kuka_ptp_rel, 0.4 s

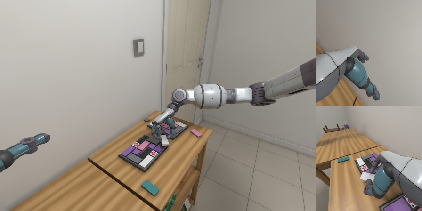R joints 34 49 -27 92 91 -59 -13, 622 -272 54, -28 47 -84, 86 51 -1, 14, tips 25 33 134, 26 80 135, 9 56 79. L joints 39 22 2 102 63 -50 58, 814 227 384, 36 -93 -9, -93 -37 8, 119, tips 21 13 152, 30 -130 154, 6 -130 154. Torso joints 525. Camera 455 361 596, 27 -85 -46, -95 -31 2

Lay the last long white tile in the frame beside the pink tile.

R: PTP_REL {A1 -0.38, A2 -0.98, A3 0.34, A4 0.95, A5 -10.97, A6 8.74, A7 17.37}
R: GRIP(0.0)
